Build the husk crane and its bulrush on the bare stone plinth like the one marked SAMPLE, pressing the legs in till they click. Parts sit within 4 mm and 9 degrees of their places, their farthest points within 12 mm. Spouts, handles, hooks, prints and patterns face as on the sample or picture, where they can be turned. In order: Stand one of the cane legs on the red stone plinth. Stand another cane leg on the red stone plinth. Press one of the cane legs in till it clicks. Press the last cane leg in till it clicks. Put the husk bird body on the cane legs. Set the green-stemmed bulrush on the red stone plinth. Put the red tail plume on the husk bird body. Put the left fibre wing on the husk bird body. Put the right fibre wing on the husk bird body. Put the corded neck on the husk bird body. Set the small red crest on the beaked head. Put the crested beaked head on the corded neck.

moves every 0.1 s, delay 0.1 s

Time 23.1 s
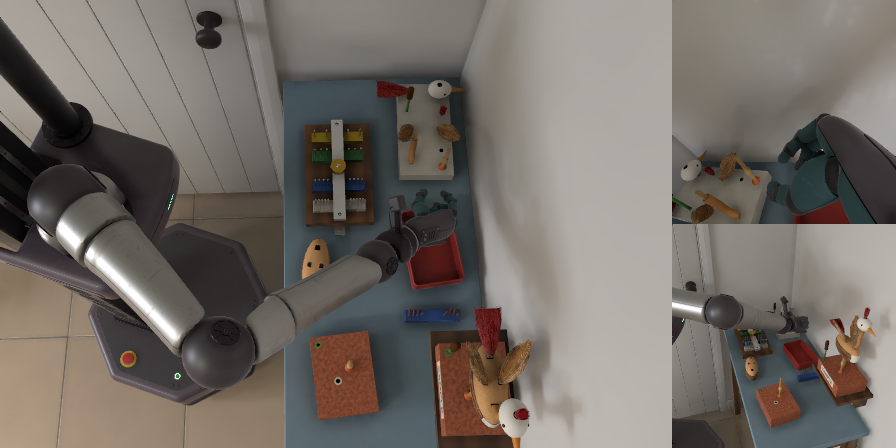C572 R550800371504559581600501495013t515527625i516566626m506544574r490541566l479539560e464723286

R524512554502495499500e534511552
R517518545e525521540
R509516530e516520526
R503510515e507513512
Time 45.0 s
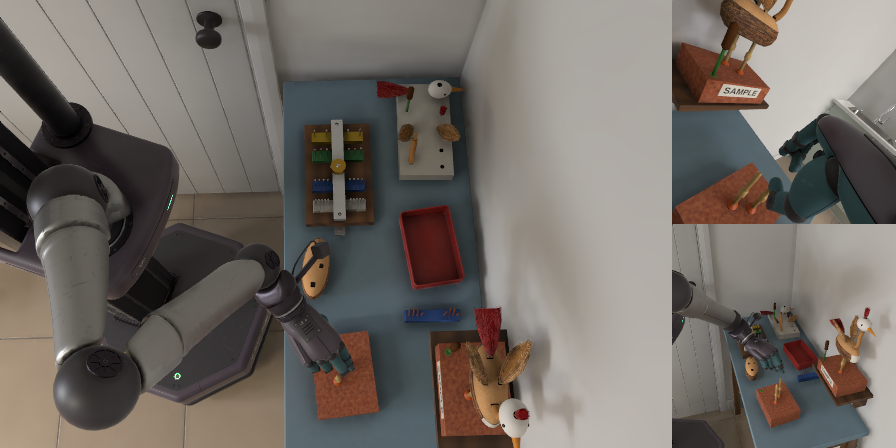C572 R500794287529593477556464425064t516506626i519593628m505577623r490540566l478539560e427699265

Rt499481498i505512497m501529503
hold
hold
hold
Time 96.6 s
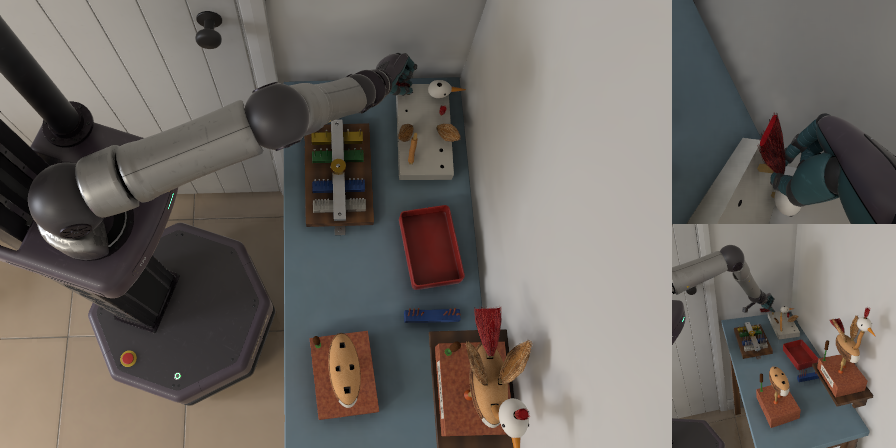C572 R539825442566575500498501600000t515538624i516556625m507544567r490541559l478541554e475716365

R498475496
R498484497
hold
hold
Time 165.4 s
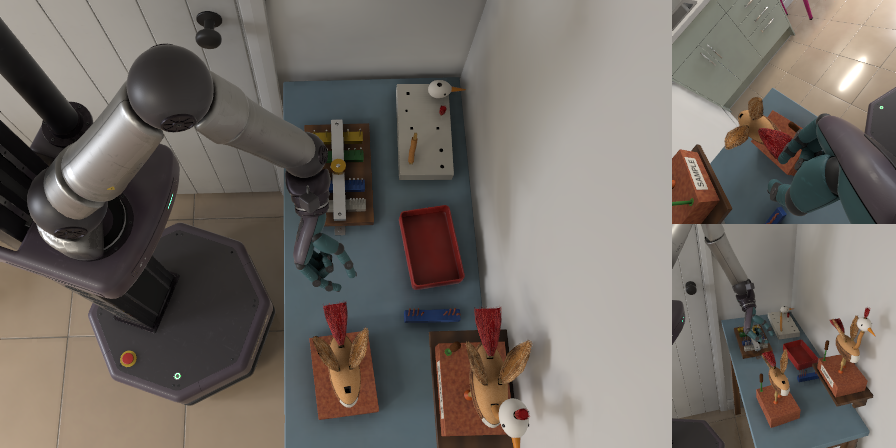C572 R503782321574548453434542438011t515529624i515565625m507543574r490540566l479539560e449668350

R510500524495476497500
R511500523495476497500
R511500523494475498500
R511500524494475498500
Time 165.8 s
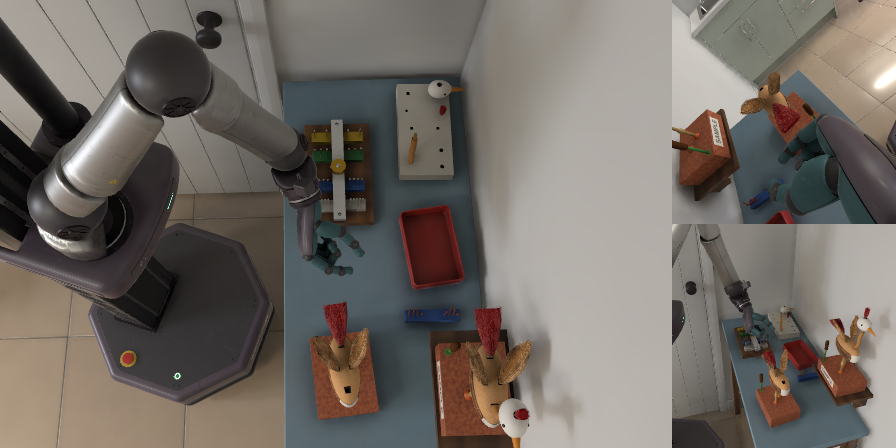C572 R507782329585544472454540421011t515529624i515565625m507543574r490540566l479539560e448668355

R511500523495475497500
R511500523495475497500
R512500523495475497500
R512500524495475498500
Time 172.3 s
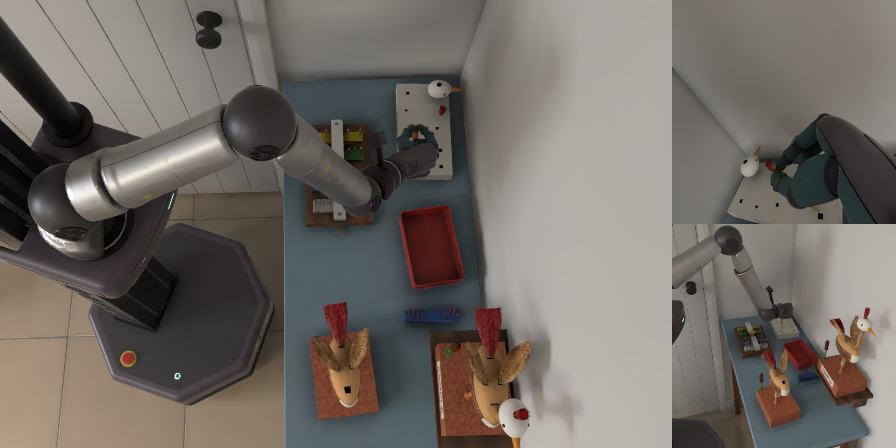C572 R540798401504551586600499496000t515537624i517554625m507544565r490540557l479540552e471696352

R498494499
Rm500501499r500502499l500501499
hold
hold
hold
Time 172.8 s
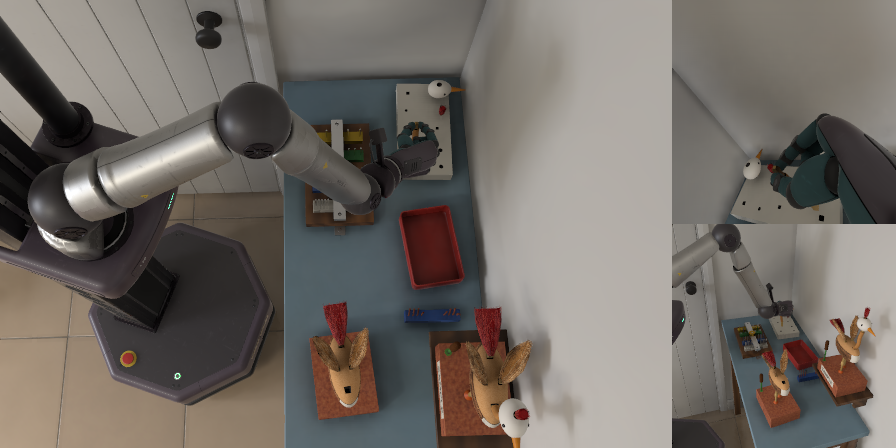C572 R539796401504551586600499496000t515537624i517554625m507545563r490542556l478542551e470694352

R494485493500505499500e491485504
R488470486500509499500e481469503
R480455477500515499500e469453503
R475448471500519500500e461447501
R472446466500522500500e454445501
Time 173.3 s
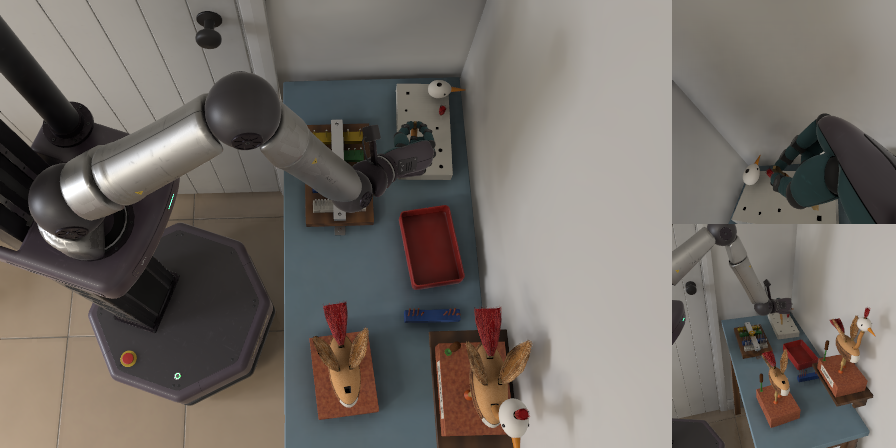C572 R536787397513551585599498486000t515537623i517554625m507545563r490542556l478542551e463682353

R470445464500523500500e448446502
R469446463500524500500
R470447464500524500500
R471451464500524499500
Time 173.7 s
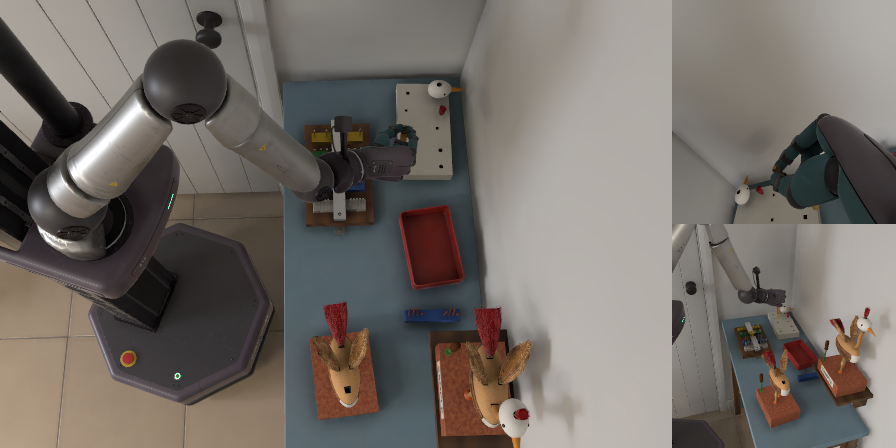C572 R528770385534551579592498461000t515537623i517554625m507545563r490542556l478542551e445665353

R473456464500524499500t502509497m500501499
R475464463500524500500
R477470463501524500500
R479479463501525500500
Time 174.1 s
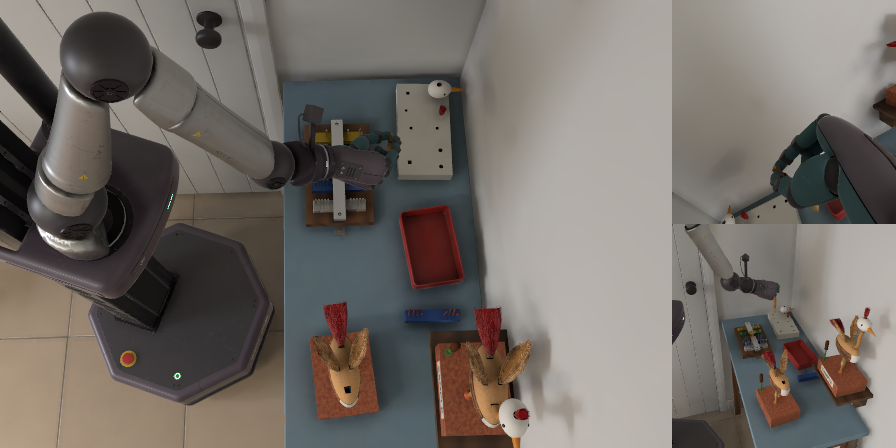C572 R521756373554551567579498438000t516537624i517554625m507546563r490542556l478542551e427655352

R481485464500525500500
R484492464500525500500
R486496463500525500500
R487499463500525499500
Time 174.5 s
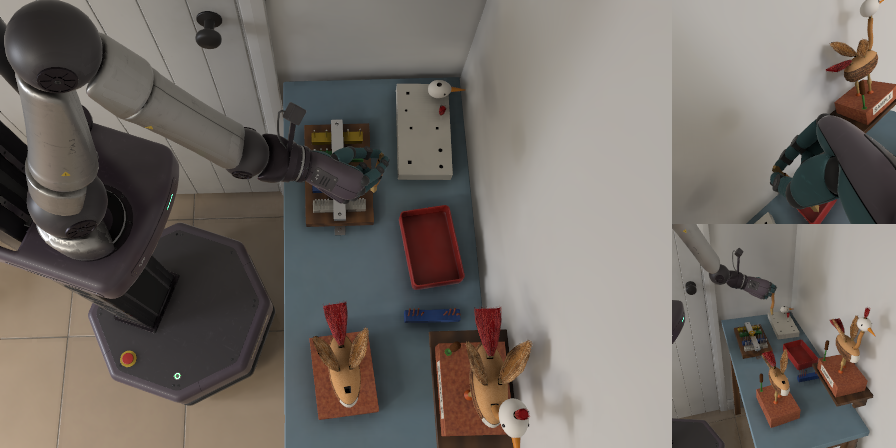C572 R516752361570551550559498419000t516537624i517554625m507546562r490542556l478542551e419652353

R487499463500525499500
R487500463500525499500
R487500463500526500500e497502512
R487500463500526500500
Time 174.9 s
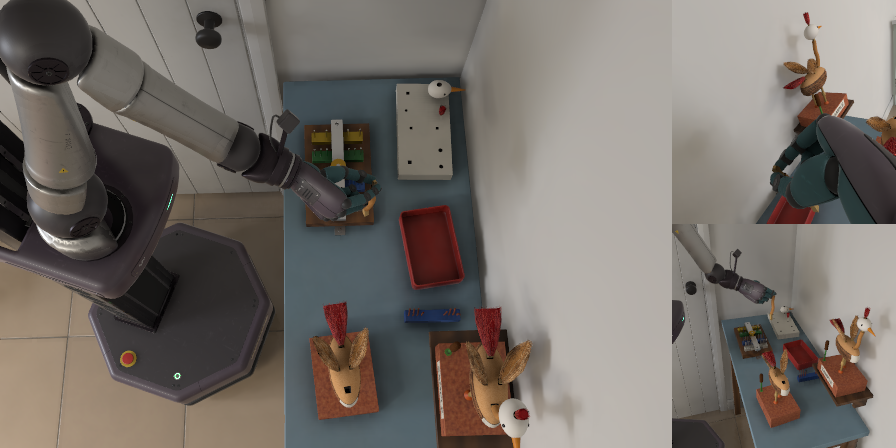C572 R513752348581550529535498406000t516537624i517554625m507546562r490542556l478542551e417652356

R488499464500525500500
R488499464500525500500
R488500463500525500500
R488500464500525499500
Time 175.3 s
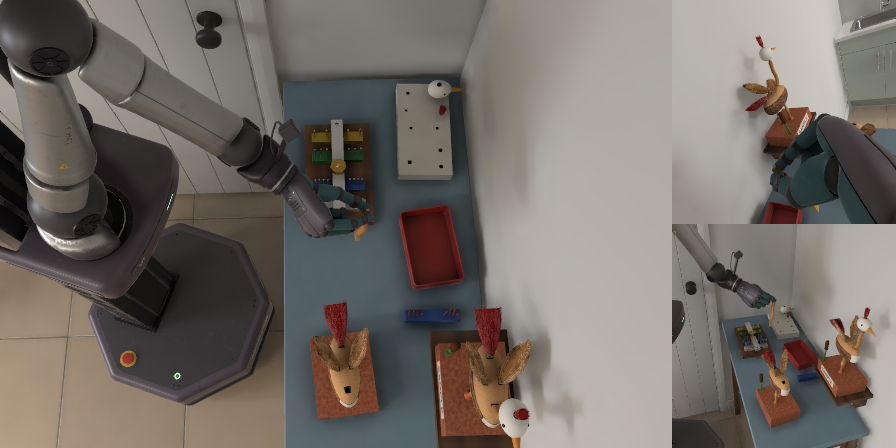C572 R509751336586550506508498400000t516537624i517554625m507546562r490542556l478542551e418653359

R489500464500525499500
R489500464500526499500
R489500464500526500500
R489500463500525500500
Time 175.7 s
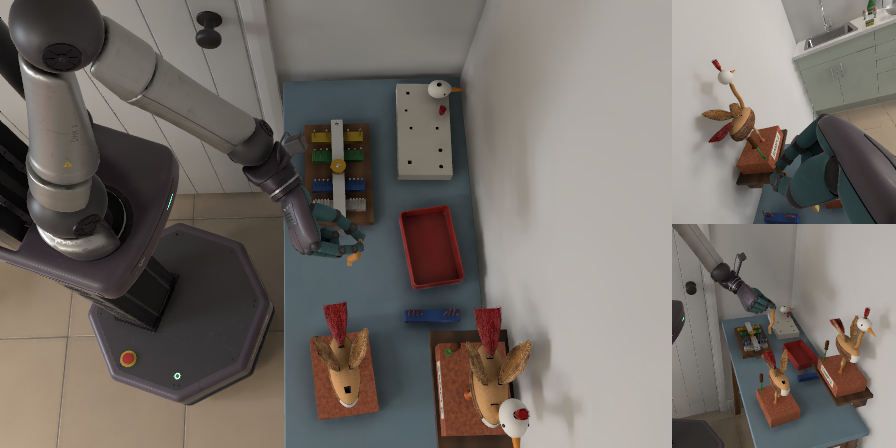C572 R506752323585550481480498402000t516537624i517554625m507546562r490542556l478542551e422655361

R489500463500525500500
R490499463500525500500
R491499463500525499500
R492500463500525500500
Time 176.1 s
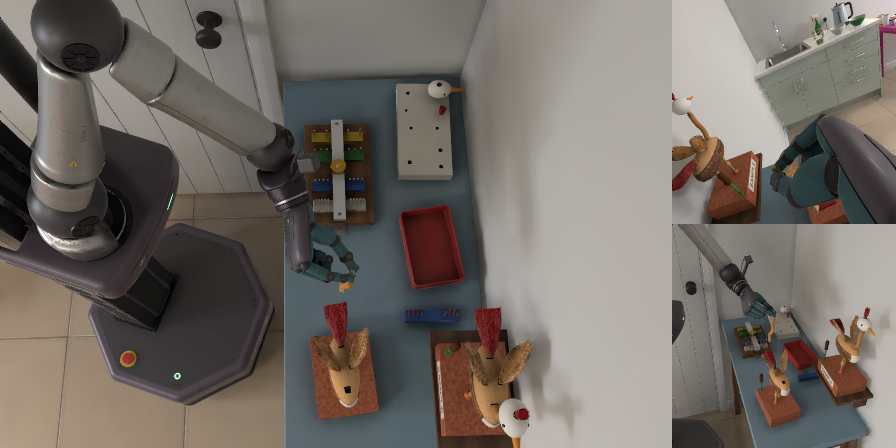C572 R503752311576550459454498411000t516537624i517554625m507546562r490542556l478542551e427657361

R494501463500525499500
R496502463500525500500
R498503463500525500500
R501504462500525500500e534520498
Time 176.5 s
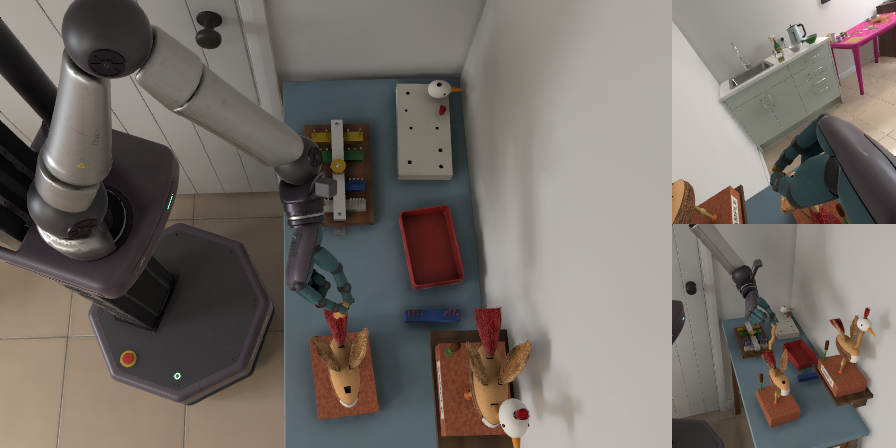C572 R501752298562549439431498427000t516537624i517554625m507546562r490542556l478542551e436662361

R503505462500525499500
R505505462500525499500
R507505462500525499500
R507506461500525499500
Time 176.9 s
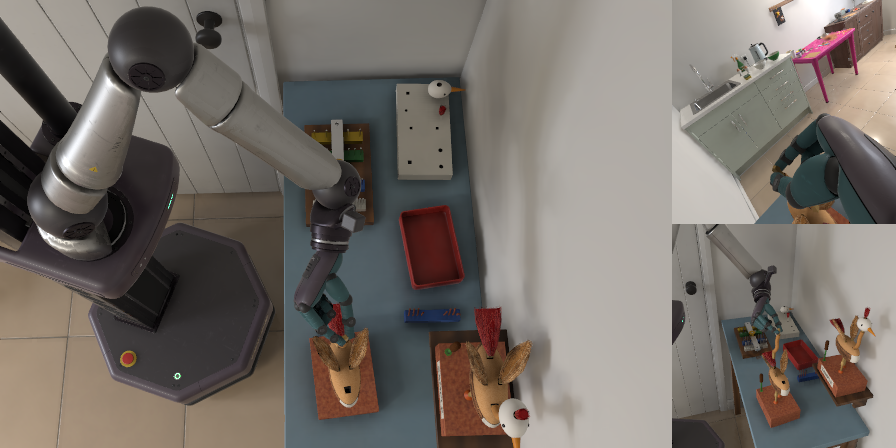C572 R502754286543549424414498449000t516537624i517554625m507546562r490542556l478542551e448669359

R508507461500524500500
R506510464500522500500
R506513469501519500500
R504520477500514499500
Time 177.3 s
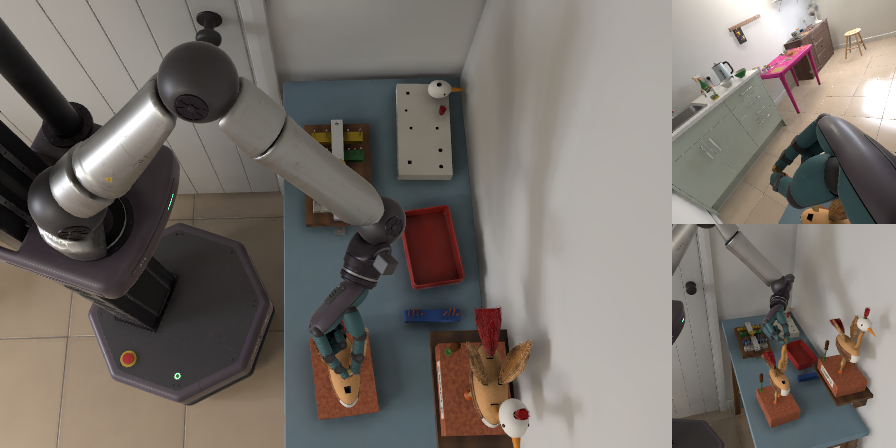C572 R504756274522549416404498474000t516537624i517554625m507546562r490542556l478542551e459679352

R502524484500510499500
R500520491
hold
hold
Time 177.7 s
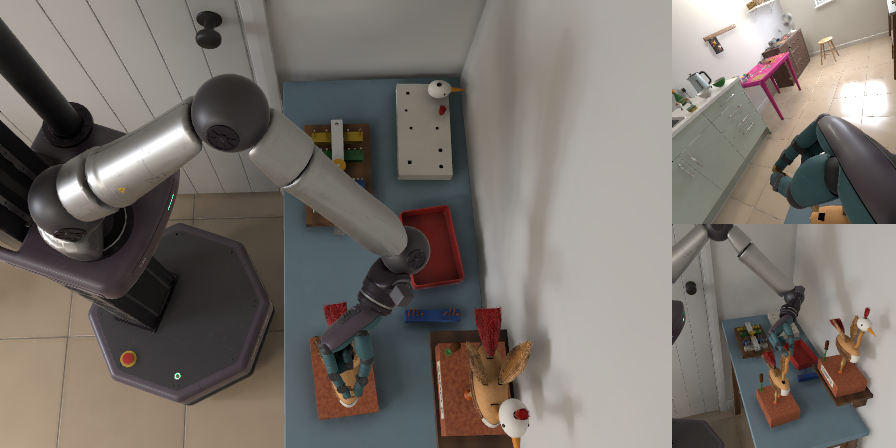C572 R505763269513549414401499485000t516537624i517554625m507546562r490542556l478542551e465685349

hold
hold
R498501500502502499500
R498502500503504498500
R498502500503505498500
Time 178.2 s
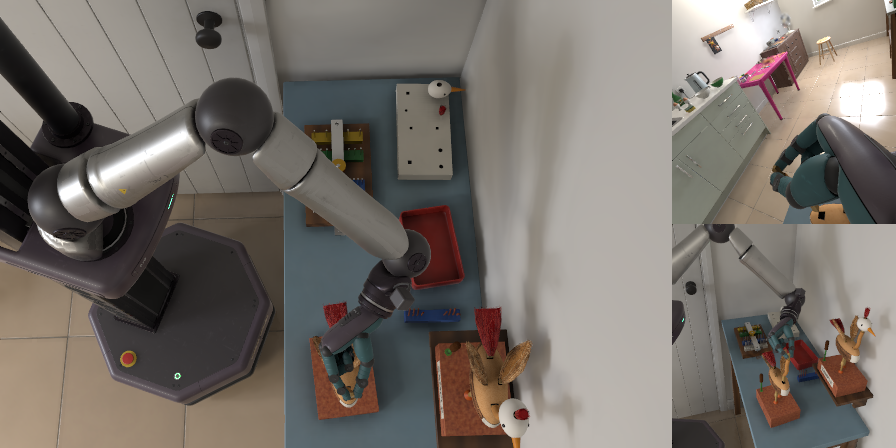C572 R505764269512549414401500486000t516537624i517554625m507546562r490542556l478542551e465685348

R498502500503505498500
R498503499t503509497
R498505499e503505501
R498507499
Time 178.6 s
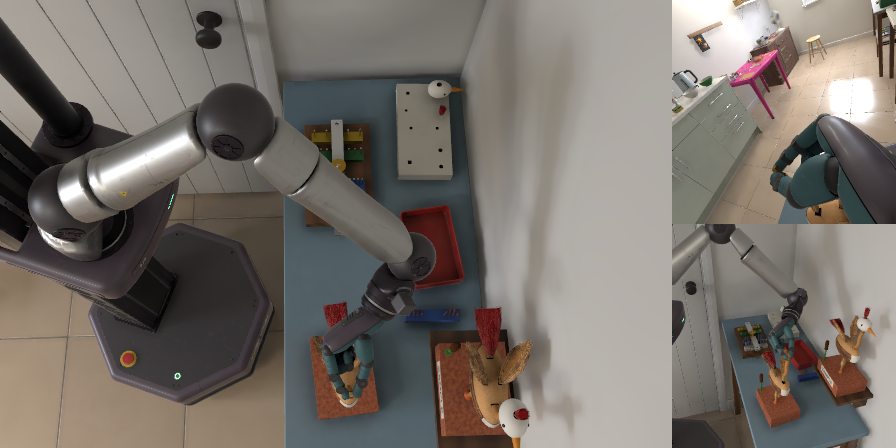C572 R504765269509552415400502491000t516537624i517554625m507546562r490542556l478542551e466686347

R499507499
R499506499
hold
hold
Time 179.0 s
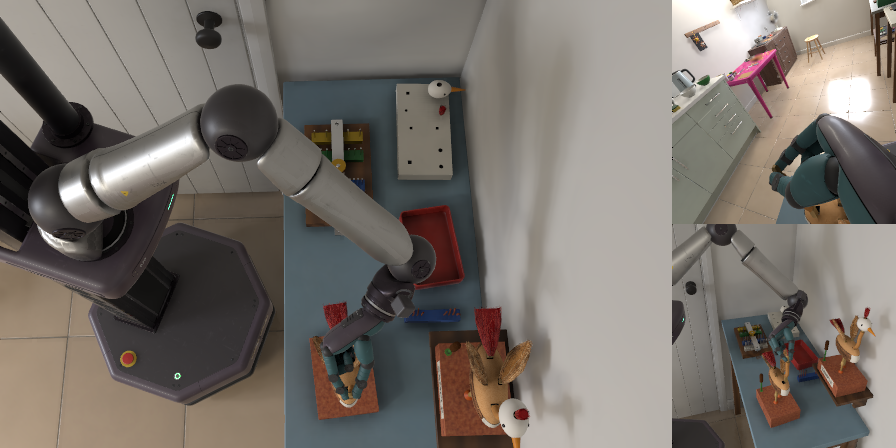C572 R504767269509552415400502491000t517537624i517554625m507546562r490542556l478542551e467687347

hold
R499498500t500512496i502488495m500499501
R499496500t500520492i503480491
R499495500500499500500t501523490i504478489
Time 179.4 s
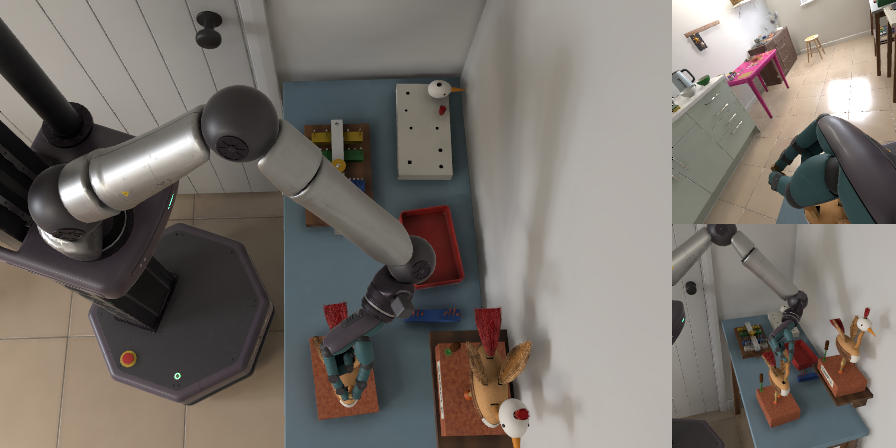C572 R505767269509552415400502491000t517538624i517553625m507545563r490542556l478542551e467687347

R498496500500497501500i504477489
R498497499500496502500m500500499
R497497499500495503500
R498498499499496503500
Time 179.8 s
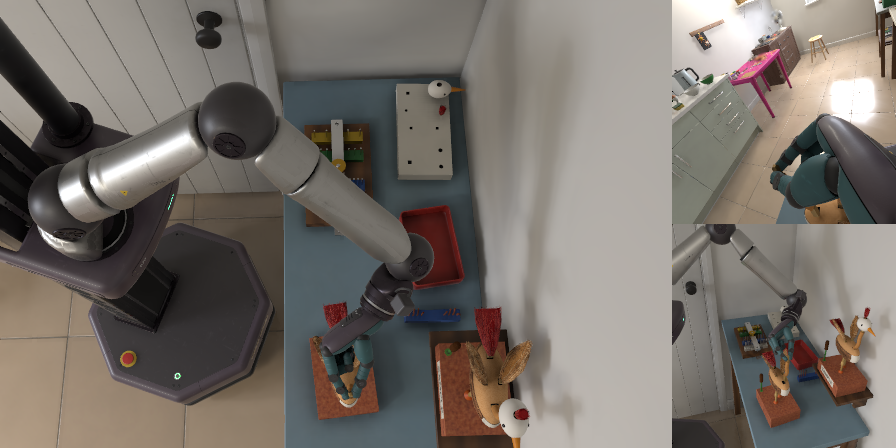C572 R504766269511552415401500487000t516538623i516554625m507545563r490542556l478542551e466686348

R498498499499497502500
R499499499500498501500
hold
hold
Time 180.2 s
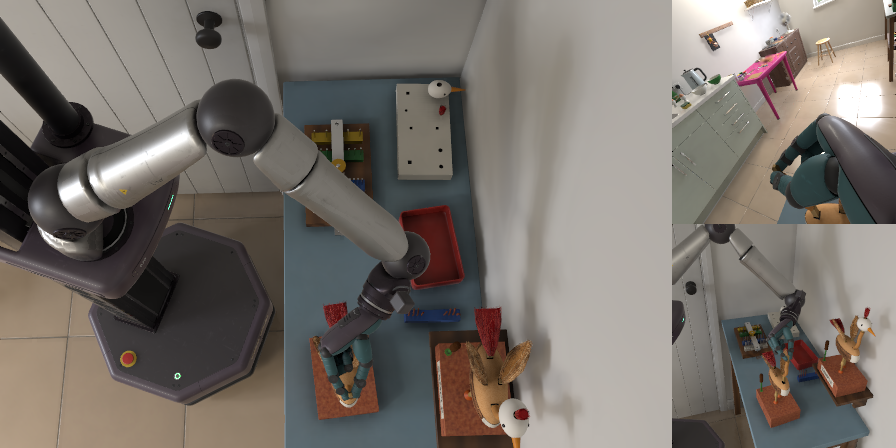C572 R504766269512552415401498485000t516538623i516554625m507545562r490542556l478542551e466686348

hold
R498500499500501500500
R498501499500503500500
R497501498500505500500
R497501498500505500500
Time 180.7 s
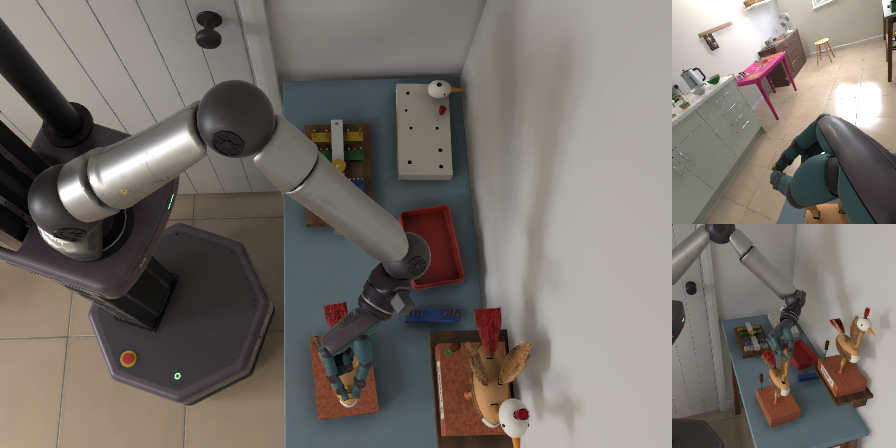C572 R504766269510552415401498487000t516538623i516554625m507545562r490542556l478542551e466686348

R498501498
hold
hold
hold
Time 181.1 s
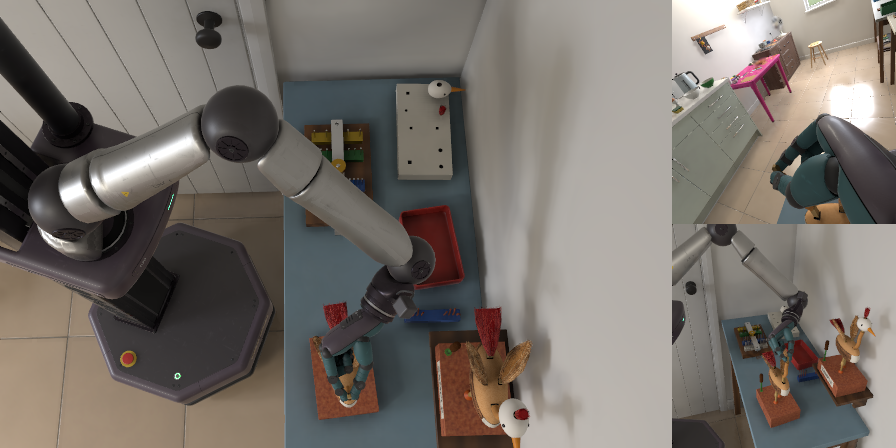C572 R504766268508552415401498490000t516538623i516554625m507545562r490542556l478542551e467687347

R498501499t502525488i505473485
R498502499t503529486i507469482
R498503499t503529485i507468481
R499504499t504530485
R500506498501501501500
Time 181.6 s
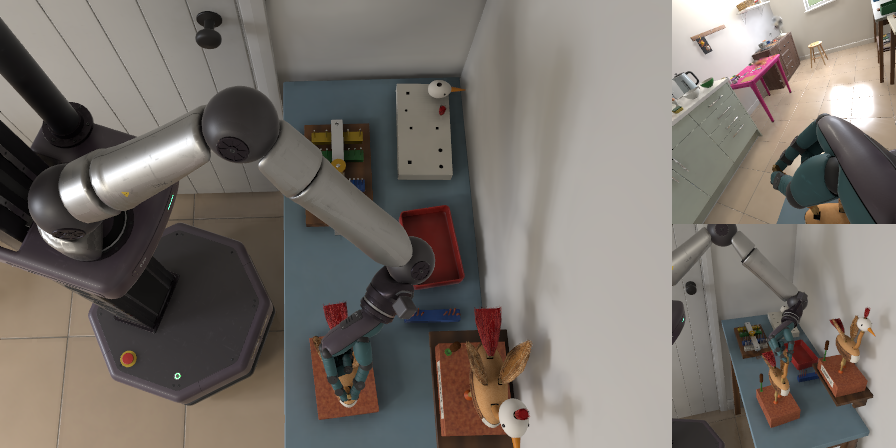C572 R504767268508552415401498490000t516539623i516553625m507545562r490542556l478542551e467688347

R501507497502501502500
R502509496503501502500
R502511496504501502500
R501508497503501502500
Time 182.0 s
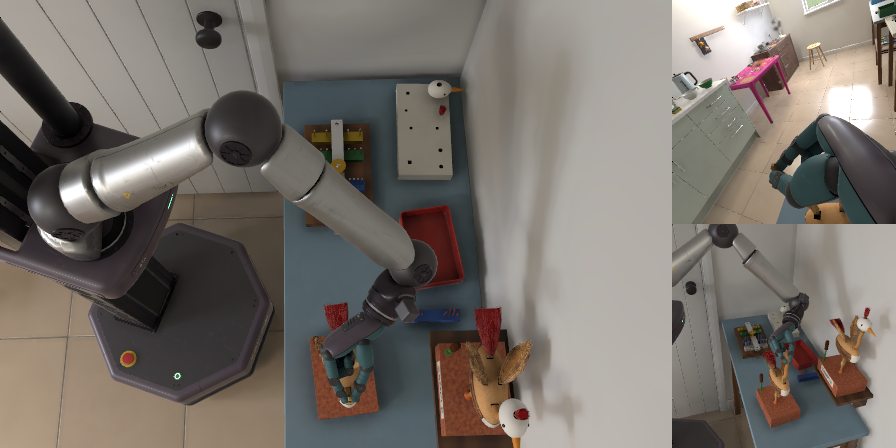C572 R504769267506553415401496491000t517538623i517553625m507545562r490542556l478542551e469690345

hold
hold
R499506501t501530485
hold
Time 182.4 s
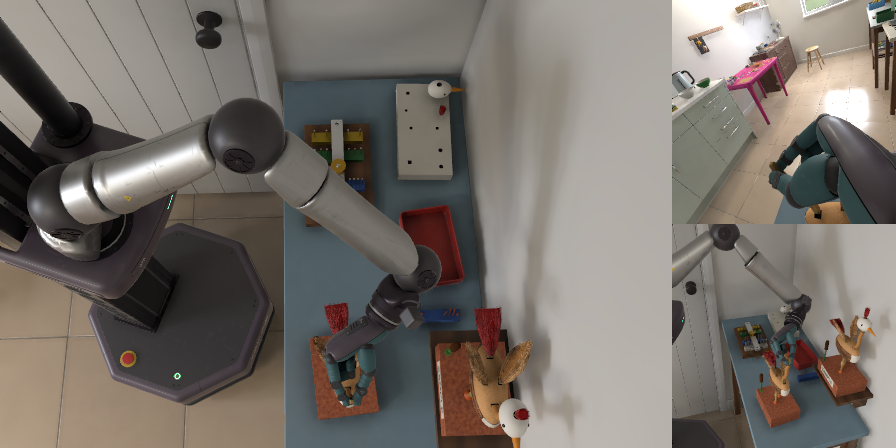C572 R505769266504554416400495492000t518538623i517553625m507545562r490542556l478542551e469691344

hold
R499502500
R499498500
R499497501501500499500
R498496502500501498500
R498497503
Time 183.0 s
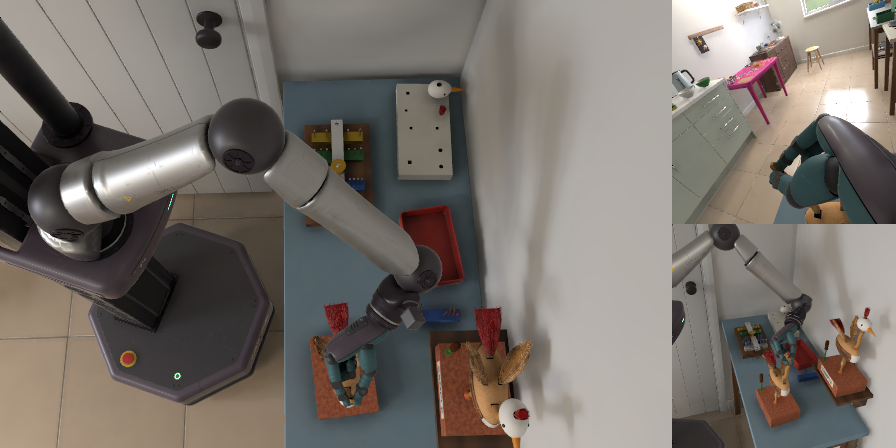C572 R505769266504555417400495491000t517538623i517553625m507545562r490542556l478542551e469690344

R498497502500502498500
hold
R499498500500501499500
hold
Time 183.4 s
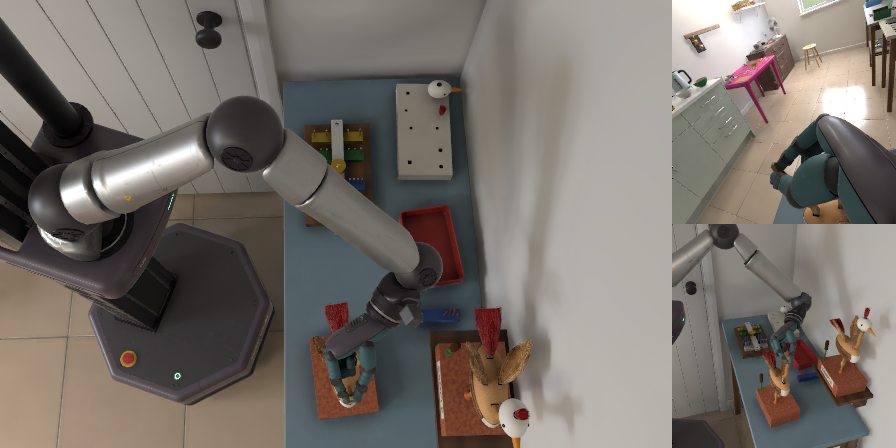C572 R505768267504555416400497493000t516538623i517553625m507545562r490542556l478542551e468689344

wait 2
R498500498
hold
R498501497
R498502498
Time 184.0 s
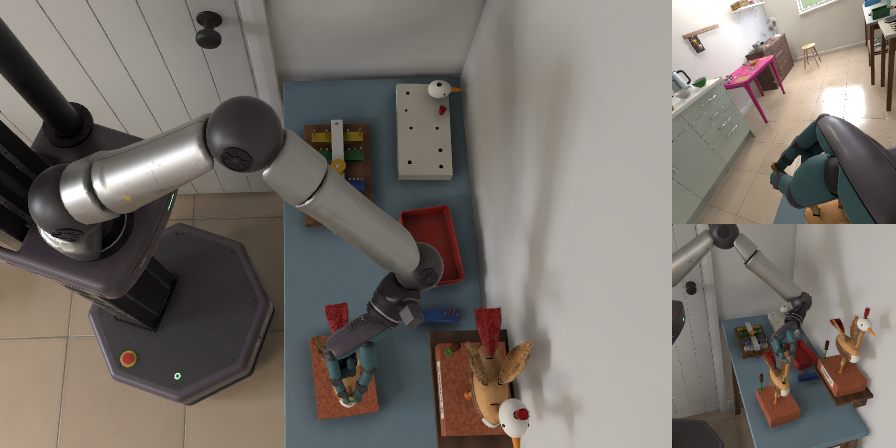C572 R505768267504555416400497493000t516538623i517553625m507545562r490542556l478542551e468689344

R498503498
R498504499t501530485
R498504499
R499504500
